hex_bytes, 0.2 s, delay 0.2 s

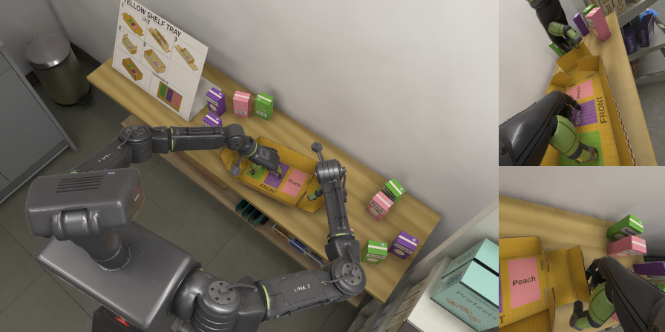R 209 1254 550, -41 91 -12, 87 42 24, 27, tips 16 16 107, 17 72 107, 6 44 75, -10 40 66, -21 39 59. L 41 1300 664, 1 100 1, -99 0 17, 55, tips 14 2 124, 13 -93 125, 6 -43 73, -10 -41 65, -21 -39 58. Base. Camera 2116, -1 88 47, 100 1 0

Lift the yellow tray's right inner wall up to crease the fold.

7499459217BF7F080AB2A8008008007F381D8038008008008008008008008008008087F97FD800800800739800800800800800800800800800800800800800800800800800800
